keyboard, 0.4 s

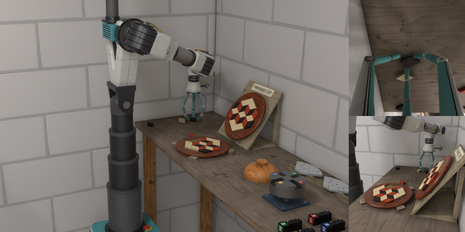R 102 781 2426, 0 100 0, -6 0 -100, 43, tips 0 -28 199, 24 14 199, -24 14 200. Base. Camera 1596, 0 30 95, 100 0 0

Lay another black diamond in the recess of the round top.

> x10 thumb 0 5 0 index -3 -3 0 middle 5 -3 -1
